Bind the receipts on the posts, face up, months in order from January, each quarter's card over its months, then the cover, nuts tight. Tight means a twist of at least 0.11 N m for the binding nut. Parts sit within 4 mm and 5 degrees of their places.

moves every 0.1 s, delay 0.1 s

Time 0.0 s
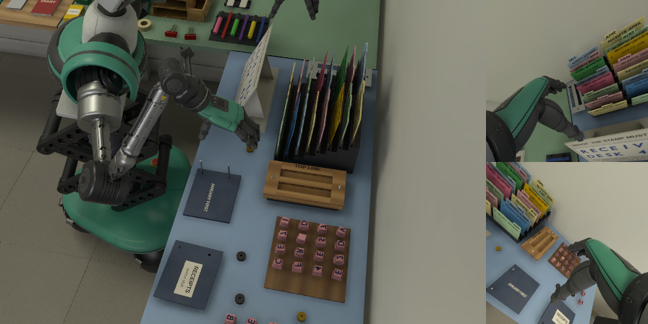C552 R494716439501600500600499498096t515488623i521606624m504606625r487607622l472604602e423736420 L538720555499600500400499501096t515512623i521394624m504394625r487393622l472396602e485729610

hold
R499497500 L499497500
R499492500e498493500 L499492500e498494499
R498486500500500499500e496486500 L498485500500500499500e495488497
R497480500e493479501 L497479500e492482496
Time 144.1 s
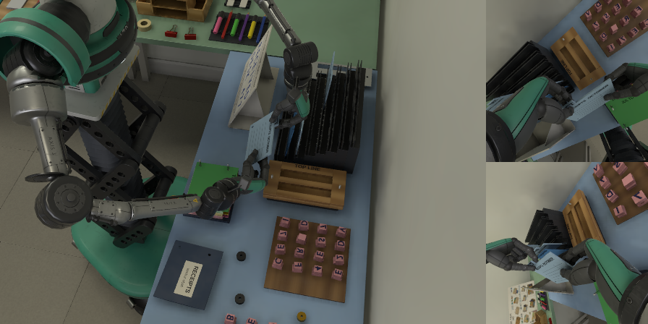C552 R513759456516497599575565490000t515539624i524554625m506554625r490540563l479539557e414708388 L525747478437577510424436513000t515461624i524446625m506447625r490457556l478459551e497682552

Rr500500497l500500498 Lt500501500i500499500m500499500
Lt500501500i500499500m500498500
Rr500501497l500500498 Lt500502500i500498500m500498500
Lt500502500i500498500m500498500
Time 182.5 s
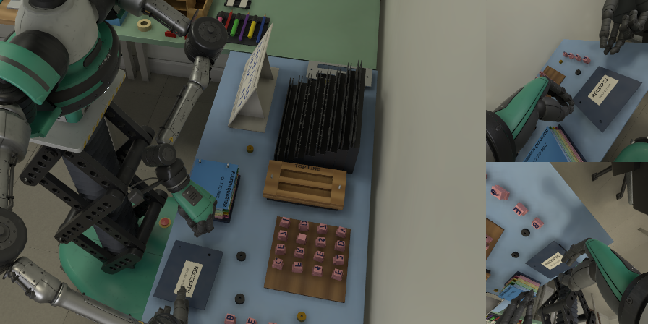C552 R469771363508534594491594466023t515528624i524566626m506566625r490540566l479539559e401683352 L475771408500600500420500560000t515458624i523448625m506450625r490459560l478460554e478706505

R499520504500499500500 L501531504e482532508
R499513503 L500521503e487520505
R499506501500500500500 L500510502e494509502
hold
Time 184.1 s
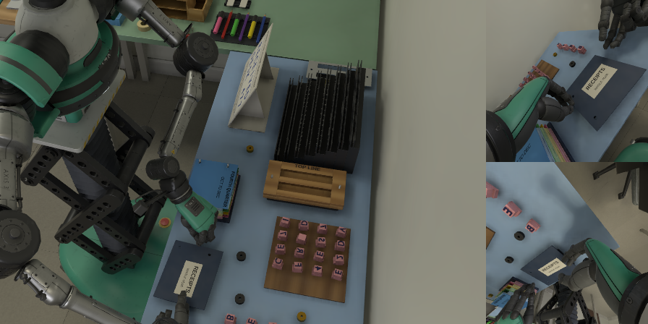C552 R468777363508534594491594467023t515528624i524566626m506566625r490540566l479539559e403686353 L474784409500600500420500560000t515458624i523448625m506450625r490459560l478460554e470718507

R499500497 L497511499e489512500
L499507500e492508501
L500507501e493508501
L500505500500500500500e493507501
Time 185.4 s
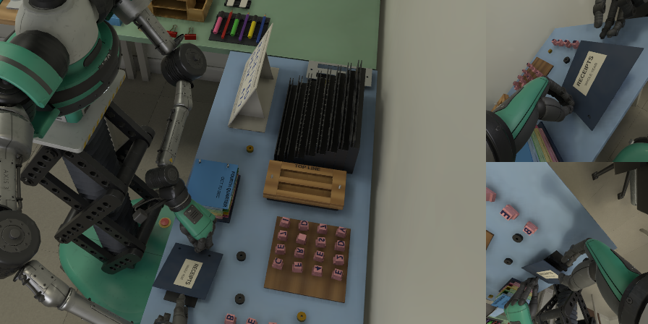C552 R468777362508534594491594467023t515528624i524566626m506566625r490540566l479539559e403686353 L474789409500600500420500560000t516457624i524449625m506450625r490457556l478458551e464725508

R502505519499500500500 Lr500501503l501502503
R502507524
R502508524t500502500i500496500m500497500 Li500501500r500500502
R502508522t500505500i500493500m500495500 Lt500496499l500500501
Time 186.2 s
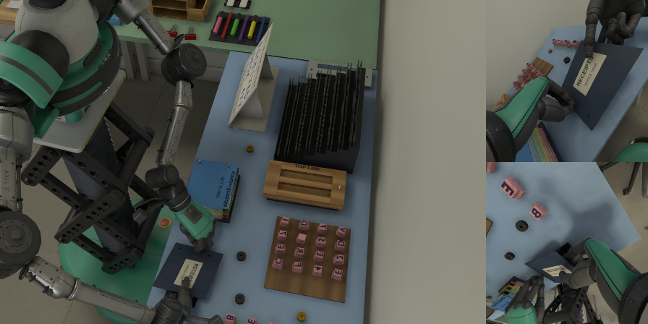C552 R469781375508535593491593466009t515534624i524556625m506559625r490540566l479539559e403687353 L474789409500600500420500560000t515458624i523449625m506450625r490458560l478460555e464725508

R500500500t500504500i500495500m500495500
Rt500504500i500498500m500495500
Rt500504500m500495500
Rt500502500i500499500m500498500
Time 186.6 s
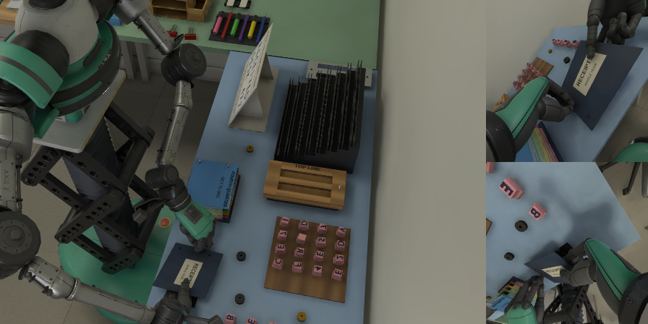C552 R469781375508535593491593466001t515538625i524554626m507553626r490540566l479539559e403687353 L474789409500600500420500560000t515458624i523449625m506450625r490458560l478460555e464725508

Rt500506498i499495498m499497498
Rt501511495i498492497m499495496r500500497l500500497
Rt501515493i498491496m499493495l501500497
Rt501515494m500493496r500500497 L500498500
Ri498492497r500500497l501501498 L500484500
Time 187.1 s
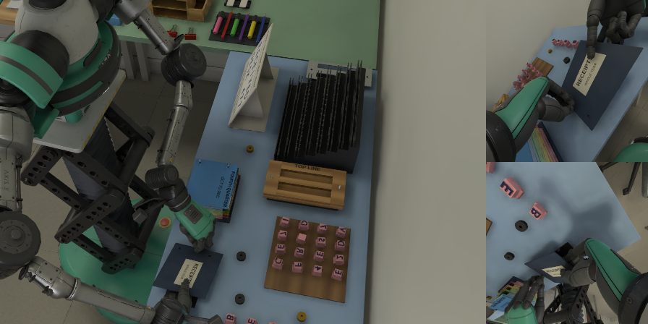C552 R469781375508535593491593466000t515539624i524552625m506552624r491540563l479539557e403687353 L473788409500600500420500560000t515458624i523449625m506450625r490458560l478460555e464725508

R500498500501500500500l500500498 L500466501
R500491500503500500500m499494497r500500497l500500498 L503454504500499500500
R500483500505500499500r499500497l500500498 L507451509e516488507
R501477500507500499500 L512453517501497500500e518487513
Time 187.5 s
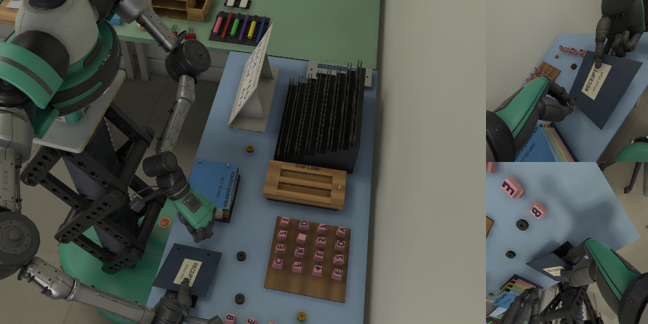C552 R469778375508532595491595469000t515539624i524552625m506552625r490540559l479540554e402686353 L475772410500600500419500559000t515458624i524448625m506450625r490458560l478460555e468722510

R501474502508500499500t502515495r500501498l500501498 L518457523501496500500t500497499e518488518
R503474511509500499500 L521460527500495500500t500502500i500497500m501497500r500501501l501500501e516489522
R504477522509499499500 L522461529500495500500t500511501i501488501m501488500r500502503l501501503
R507482533507499499500r499501499l500501499 L522461530501495500500t500517501i501486501m500484501r500502504l500501504
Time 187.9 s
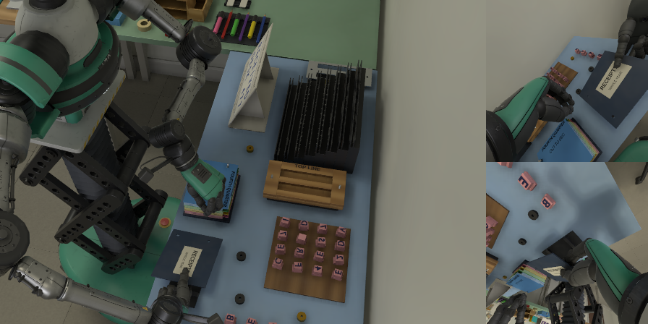C552 R470768380508520598492598481000t515539624i524552625m506552625r490541557l479541552e399684352 L483755420500600499416501554001t515461624i524444625m507446625r490460562l479460556e475717519

R508487541506499499500 L523461530501496500500i500487500m500485500l500501504
R509490545505499500500 L523461529501496500500t500508500r500500502l500500502
R509492545505498500500r500501499e511501502 L522461529500495500500
R510494545505498499500e513500502 L522461529500495500500r500499501
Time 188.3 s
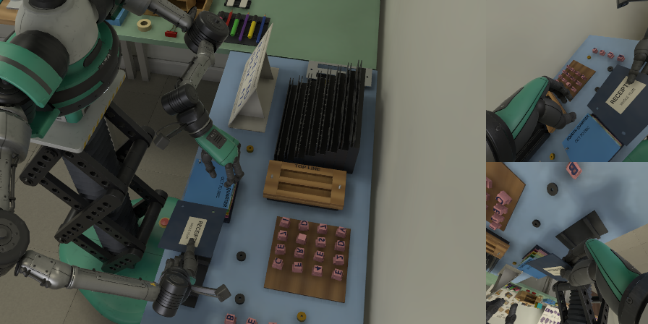C552 R474763398506513599493599488000t515539624i524552625m506552625r490542556l478542551e401684353 L492739432500600500412501548028t515475625i524432625m506431625r490460565l478461559e479712528

R510495545505499499500 L522461529501495500500e511483518
R509498546505499499500 L522462529501495500500e510482517
R510498546506498499500 L521463527501495500500
R509502546506498499500 L516472522
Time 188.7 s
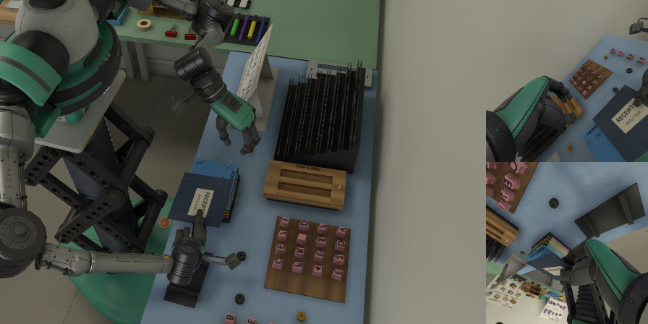C552 R478762417504505600495600495000t515539624i524552625m506552625r490542556l478542551e408686354 L501724444500600500409500542029t515475625i524431625m507431625r490460566l478461559e483705535

R509503545505499499500 L511480515500498500500
R508503540504499499500 L506489507
R507502532503499500500 L502496502
R504502519502500500500
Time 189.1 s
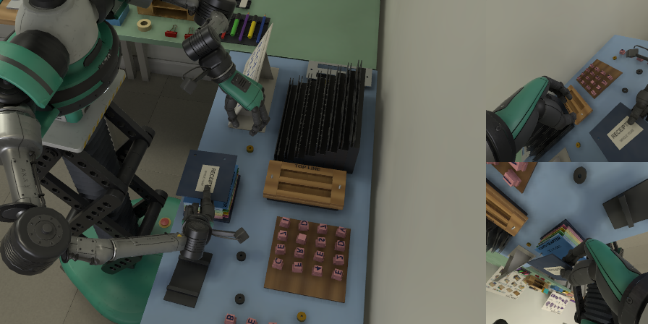C552 R482763433502499600496600501000t515539624i524552625m506552625r490542556l478542551e416691358 L504718448500600500408500540029t515475625i524431625m507431625r490460566l478461559e484703538

R501501508
hold
hold
hold
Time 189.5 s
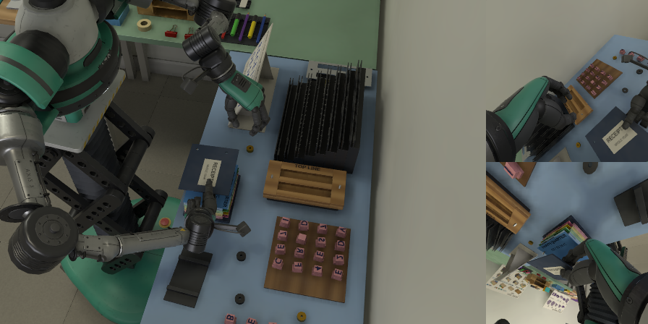C552 R482763435502498600496600502000t515539624i524552625m506552625r490542556l478542551e417692359 L504718448500600500408500540029t515475625i524431625m507431625r490460566l478461559e484703537

R500505501496501500500
R500510501492501501500
R500512501491501502500
R500511501492501502500
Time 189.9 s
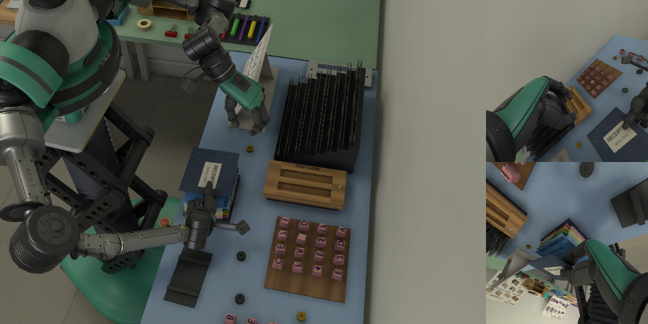C552 R482767435503507600495600493000t515539624i524552625m506552625r490542556l478542551e418691359 L504718448500600500408500540029t515475625i524431625m507431625r490460566l478461559e484703537

R500507501494501501500
R499503501495501501500
R500499501495500501500
R500499502494500501500
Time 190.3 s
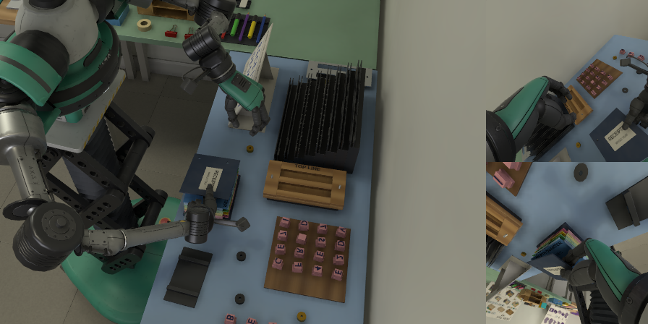C552 R482769436505515599493599485000t515539624i524552625m506552625r490542556l478542551e420689359 L504719448500600500408500540029t515475625i524431625m507431625r490460566l478461559e484703537

R500499502494500501500
R500500501495500500500
hold
hold
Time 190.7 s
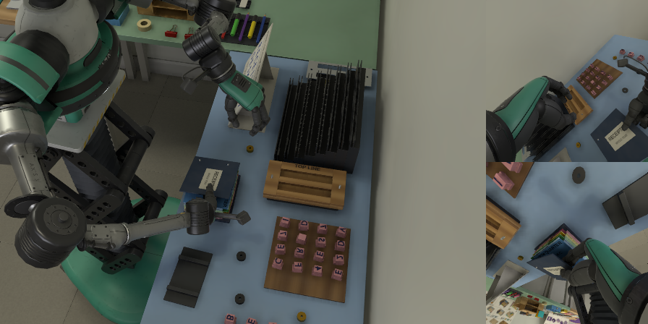C552 R482769436505522598493597479000t515539624i524552625m506552625r490542556l478542551e421686359 L504719448500600500408500540029t515475625i524431625m507431625r490460566l478461559e484703537

Ri498492497m500495498r500501500
hold
Rt501511496i498494497m500496498 L500501502t500501500i500499500m500499500
Rt500504499i499498499m499498499r500499500 L501506511500499500500
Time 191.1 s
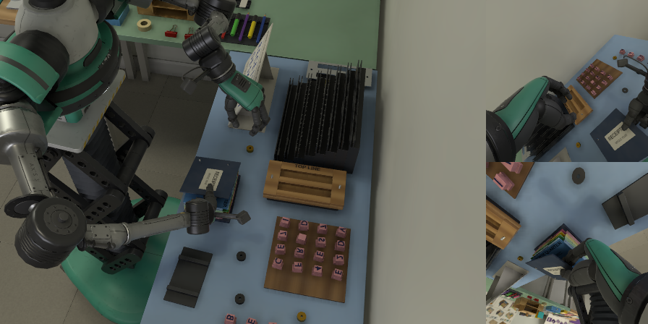C552 R482769436504522598493597479000t515539624i524552625m507553625r490543556l478542551e421686359 L504719448500600500408500540029t515475625i524431625m507431625r490460566l478461559e484703538

Rt500499500i500501500m499500500 L503512522500498500500
Rt500499500i500501500m500501500 L505519535500497501500
Rt500498500i500502500m500502500 L506523543500496500500
R499498496t500498500i500503500m500503500 L507526547500496500500
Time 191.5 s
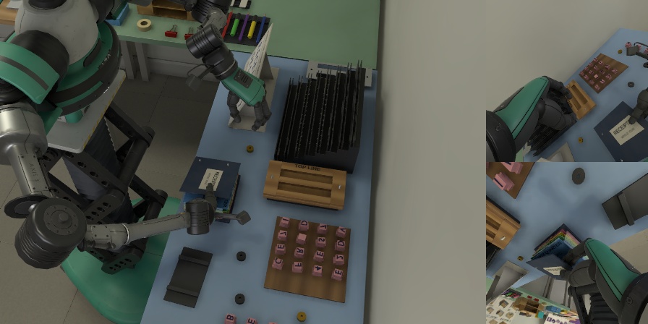C552 R483769436504522598493597479003t515536624i524554625m506554625r490542556l478542551e421687359 L506726461500600500407500537030t515476625i524430625m507430625r490460566l478461559e480707551

R499498490t500495500i500507500m500506500r500500501l500499501 L507526548500496500500e478499550
R499502487t500496500i500507500m500506500r500498503l500498504 L507526547501496500500e477494549
R499506487t500498500r500499506l500499503 L506526547501496500500
R499509487i500502500r500499504l501498503 L507526547500496500500
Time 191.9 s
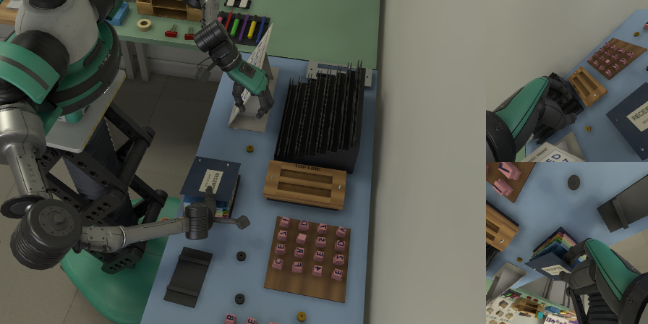C552 R482770431504522598493597479014t515532624i524561625m506561625r490540560l478540554e419687358 L509737481500600500405500531030t515476625i524430625m507430625r490460566l478461559e470705571

R499510488l501499504 L507525546500496501500
R498509488r500500502 L506521539500497501500
R498505487t500497500i500502500m500502500r500500502l500501503 L504516529500498500500
R499493487t500492500i500508500m500508500r500500502l500500502e494493496 L502509517
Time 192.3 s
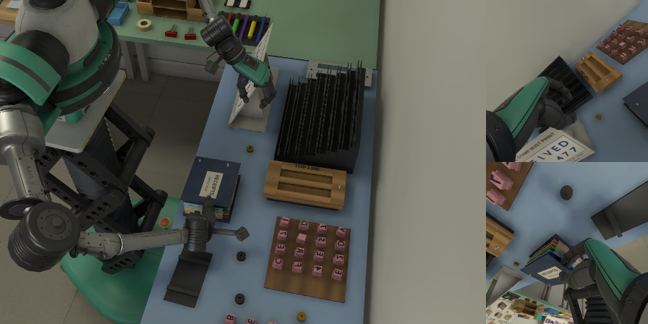C552 R481773426504522598493597479015t515532624i524562625m506562625r490540563l479539558e418688358 L511746497500600500404500527030t515476625i524430625m507430625r490460566l478461559e460699585

R499479487499499500500t500492500m500508500r500500502e493485494 L501504507500499500500
R495470481496496497500r500500502
R490469474493492495500i500502500r500500502
R486474470491490493500 L499500500
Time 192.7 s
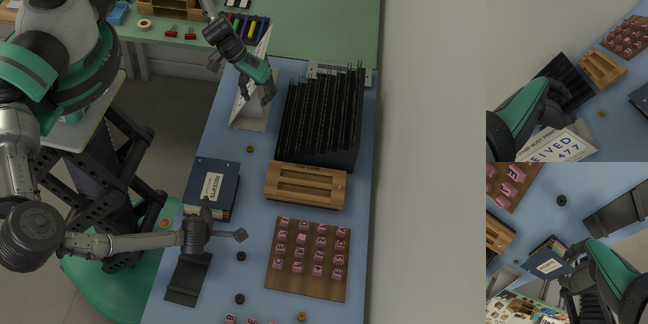C552 R479763418500527596497596473030t515524624i524569625m506570625r490540566l478539560e411681354 L512747499500600500404500526030t515476625i524430625m507430625r490460566l478461559e458698586

R484480469489488491500
R483483468489488491500
R484483468489488491500
R484484468489488491500
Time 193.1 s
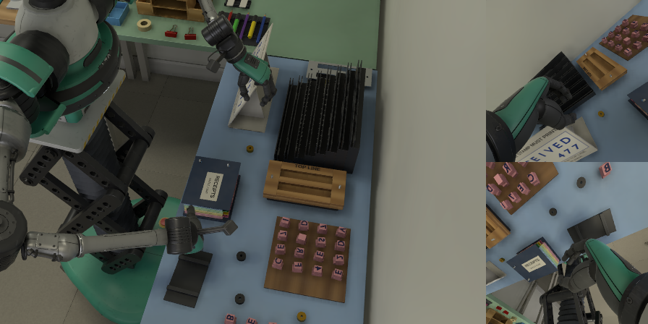C552 R472756405490542590514590460031t515524624i524570625m506570625r490540566l478539560e399676351 L511747499500600500404500526030t515476625i524430625m507430625r490460566l478461559e458698586

R484484469489487491500
R484484469489488491500
R484483469488488491500
R483483469488488491500
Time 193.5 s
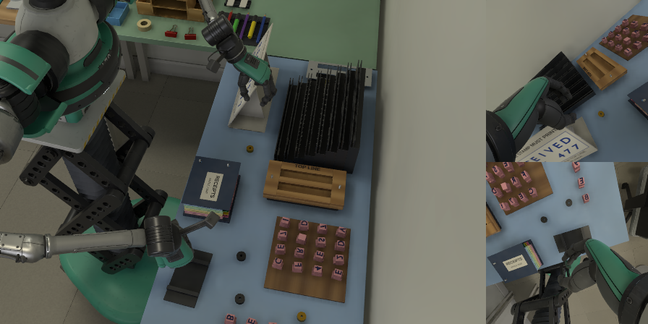C552 R465750392482558579533580449031t515524624i524570625m506570625r490540566l478539560e386674351 L511747499500600500404500526030t515476625i524430625m507430625r490460566l478461559e458698586

R483484469489488491500
R483484469489488491500
R483484469489488492500
R483484469488488492500
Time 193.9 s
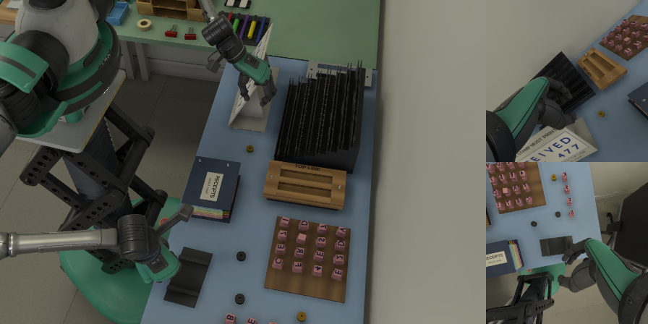C552 R457744378478573565551566444031t515524624i524570625m506570625r490540566l478539560e372674353 L511747499500600500404500526030t515476625i524430625m507430625r490460566l478461559e458698586

R484484470489488491500e470505511
R486487475491490493500e474508510
R490490481493492495500e481505507
R494495489496495497500
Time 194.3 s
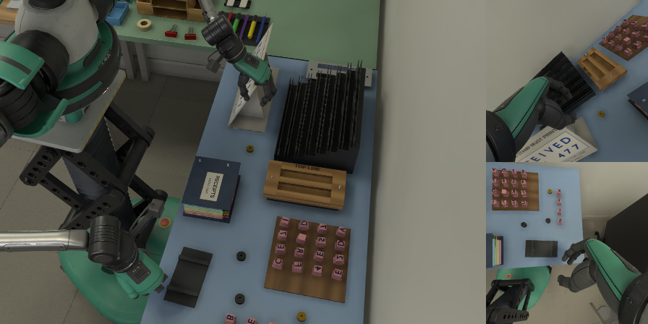C552 R451739367477583551565552445031t515524624i524570625m506570625r490540566l478539560e361677357 L511747499500600500404500526030t515476625i524430625m507430625r490460566l478461559e458698586

R497498496
hold
hold
hold
B500496503
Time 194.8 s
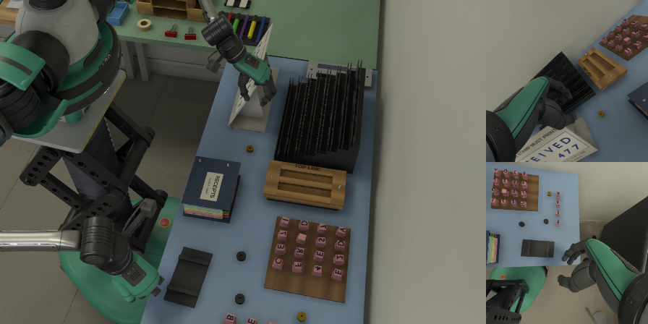C552 R450738366477584550567550445031t515524624i524570625m506570625r490540566l478539560e360677357 L511747499500600500404500526030t515476625i524430625m507430625r490460566l478461559e458698586

B501486510
R500500498 B503473520
R500502495500500500500 B504466525
B504468524
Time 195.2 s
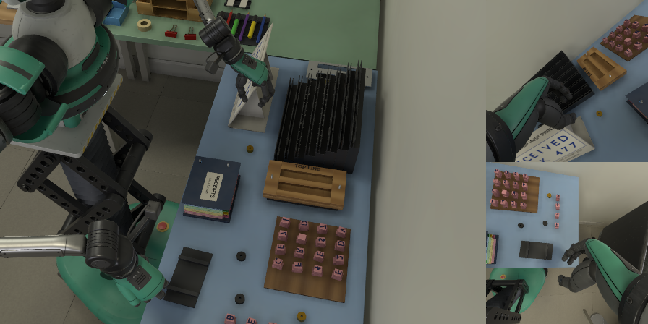C552 R454738360475584548569550448031t515524624i524570625m506570625r490540566l478539560e364677346 L509747496500600500402500522030t515476625i524430625m507430625r490460566l478461559e452698580

B503477517
R500498504
hold
hold
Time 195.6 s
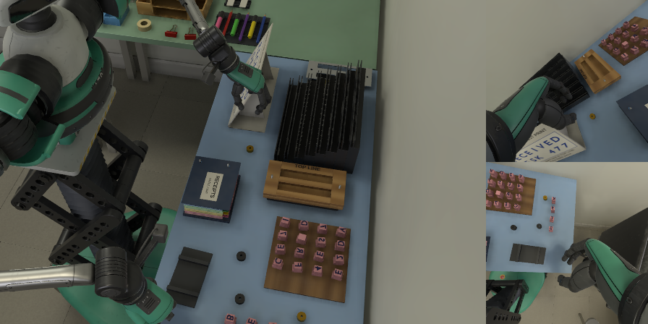C552 R457739355473584548571551451031t515524624i524570625m506570625r490540566l478539560e368677340 L508747492500600500402500519030t515476625i524430625m507430625r490460566l478461559e448699576

hold
hold
hold
hold
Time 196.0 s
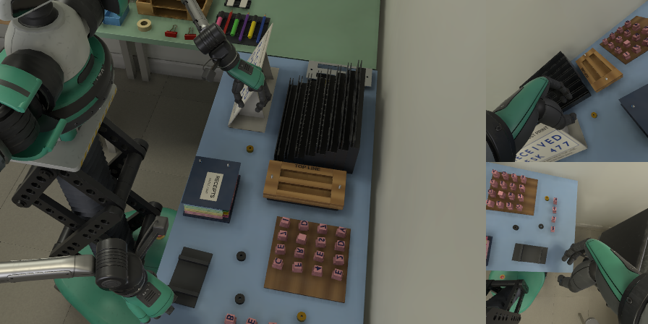C552 R457739355473584548571550451031t515524624i524570625m506570625r490540566l478539560e368677340 L508747492500600500402500519030t515476625i524430625m507430625r490460566l478461559e448698576

hold
hold
hold
hold
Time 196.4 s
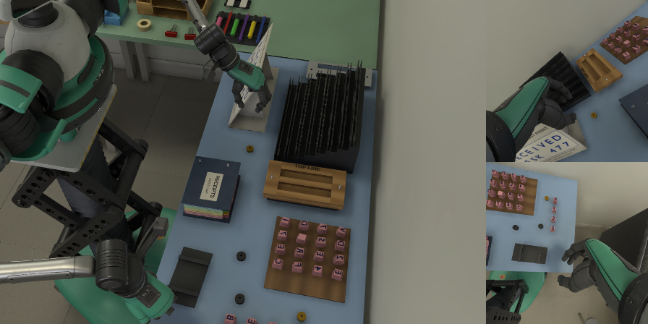C552 R457738356473584547571550450031t515524624i524570625m506570625r490540566l478539560e368677340 L508747493500600500402500519030t515476625i524430625m507430625r490460566l478461559e448698576

R500505499e501495499 L500504499e499508499
R500512500e503493499 L500512499e497522498
R500521502e505497499 L500521500e496534497
R501526502501500500500e506501499 L500526501e496538497
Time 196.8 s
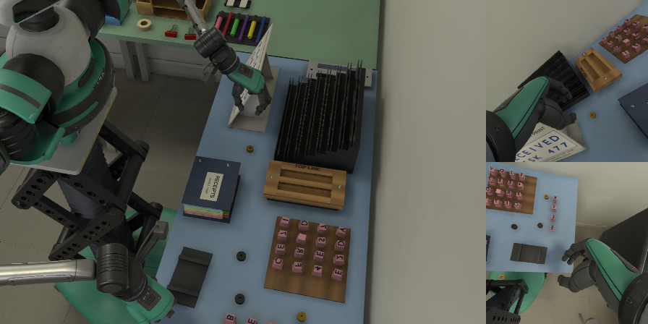C552 R457743356473584547571550450031t515524624i524570625m506570625r490540566l478539560e369675339 L507752492500600500402500519030t515476625i524430625m507430625r490460566l478461559e447706575

R500529500e507503500 L501529501e496539497
R500527499e506506501 L500526499e497537497
R499523500e505506501 L500523499e497535497
R499518501e505503502 L500517500e498533497
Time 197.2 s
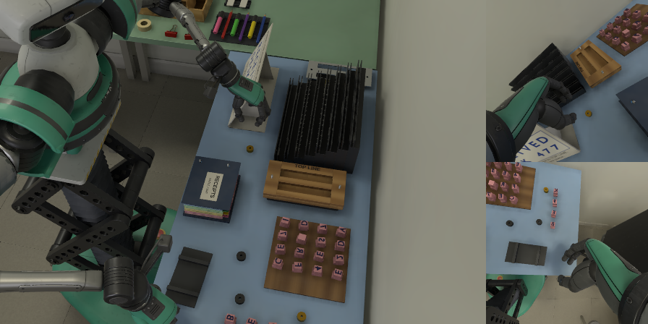C552 R457755355473584548571551451031t515524624i524570625m506570625r490540566l478539560e371677340 L508763492500600500402500519030t515476625i524430625m507430625r490460566l478461559e445721574

R499511501e504498504 L500510500e498529497
R500503500e503494503 Le498518497
L499499500
hold
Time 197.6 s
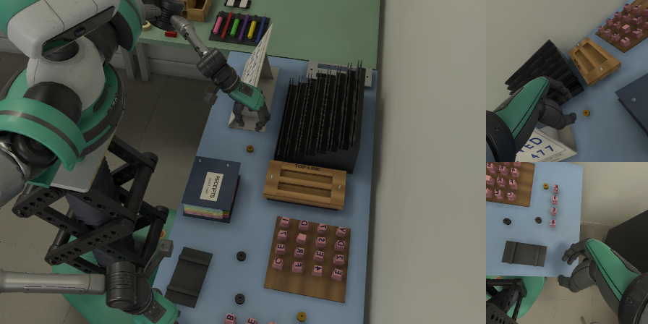C552 R457757355473584547571550450031t515524624i524570625m506570625r490540566l478539560e372675341 L508765492500600500402500519030t515476625i524430625m507430625r490460566l478461559e445729573

hold
hold
Lt500501500i500498500
Lt500508501i499490502m499508495
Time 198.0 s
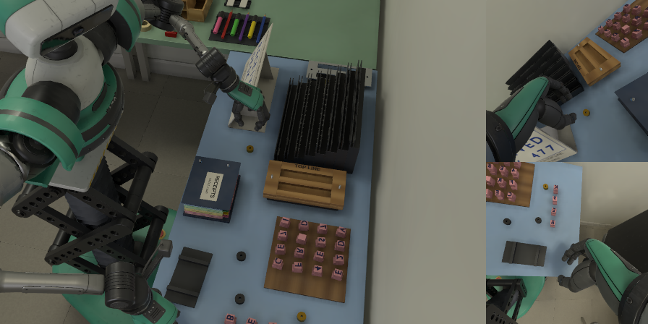C552 R457757355473584547571550451031t515524624i524570625m506570625r490540566l478539560e372675341 L507765492500600500402500519031t515476625i524430625m507430625r490460566l478461559e445729573

Lt499520502i496478502m498521480
L500500500t500529499i496471499m499523464
Lt500527497i494476496m501515462
Li495487496m501505473
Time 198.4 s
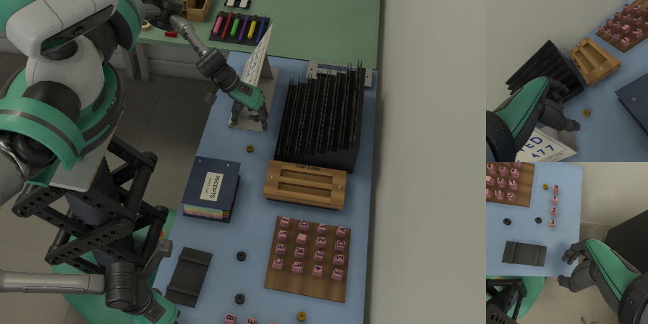C552 R457757355473584547571550451031t515524624i524570625m506570625r490540566l478539560e372675341 L508765492500600500402500519062t515504625i519399626m505455588r490460566l478461559e445729573

Li496495498
Lm501501494
hold
hold
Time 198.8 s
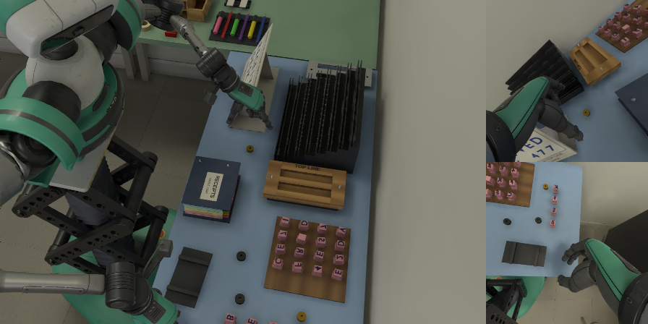C552 R457757356473584547571550451031t515524624i524570625m506570625r490540566l478539560e372675341 L508765492500600500402500519071t515512623i515394624m506457575r490460566l478461559e445729573

L500502500t500496501i500505501
L500504500t500490501i500510502
L500506500t500487501i500512501
L500508501t500488498i500513495
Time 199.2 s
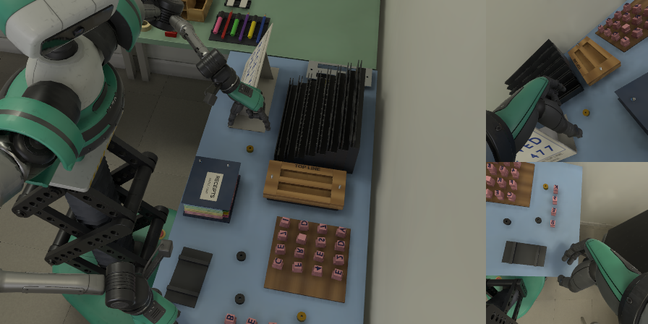C552 R457757355473584547571550451031t515524624i524570625m506570625r490540566l478539560e372675341 L508767492500600500402500519056t515502624i515404625m507457574r490460566l478461559e444729573

L500510501t500490493i500512490
L500511500t500488486i500512484
L500512500t501490485i501511488
L500514500t501490489i501510493
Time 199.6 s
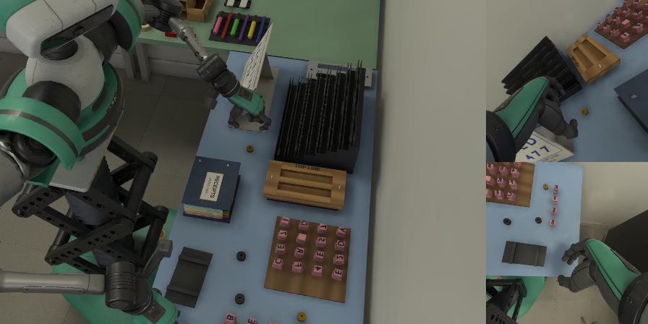C552 R457757356473584547571550451031t515524624i524570625m506570625r490540566l478539560e372675341 L508771492500600500402500519031t516486612i516422610m507457574r490460566l478461559e443730573

L500515500t500493496i500501500
L500515500t500496498i500501499m500500499
L500515501i500503499m499500500
L500516501t501497499i501505499
